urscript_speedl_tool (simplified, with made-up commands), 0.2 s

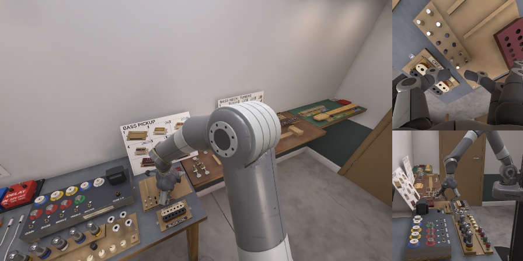R -128 699 436, 1 100 3, 26 -3 97, 27, tips 0 -26 158, 30 122 159, 0 24 161, -30 125 157. Base. Camera 745, 0 58 81, 100 0 0

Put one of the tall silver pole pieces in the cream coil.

speedl(in_tool([0.010, 0.010, 0.024, 0.00, -0.01, 0.03]), a=5)
rq_move(210)
set_thumb([0.000, 0.000, 0.000])
set_index([0.000, 0.007, -0.006])
set_middle([0.000, 0.000, 0.000])
set_ring([0.000, 0.000, 0.000])
set_base([0.000, 0.000, 0.00])
